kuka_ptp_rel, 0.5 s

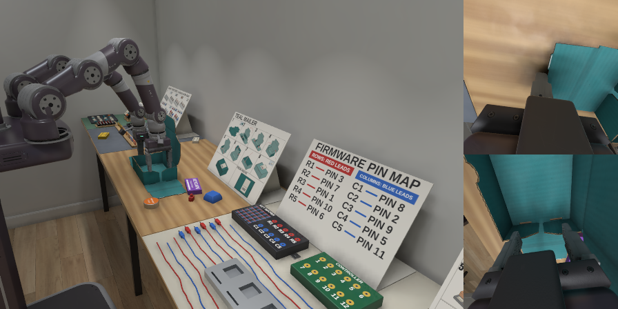R joints -12 63 -9 106 0 19 -70, 466 -100 875, 0 0 -100, 99 -14 0, 76. L joints 7 64 20 64 0 32 -18, 534 250 818, 0 0 -100, -19 -98 0, 0. Torso joints 782. Base. Camera -109 -1305 1396, 59 74 -34, 78 -62 1

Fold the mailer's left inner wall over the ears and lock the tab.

R: PTP_REL {A1 0.05, A2 0.06, A3 -0.03, A4 -0.10, A5 0.03, A6 0.09, A7 -0.07}
R: GRIP(76.5)
L: PTP_REL {A1 -0.64, A2 -6.09, A3 0.15, A4 4.06, A5 10.70, A6 4.39, A7 -8.21}
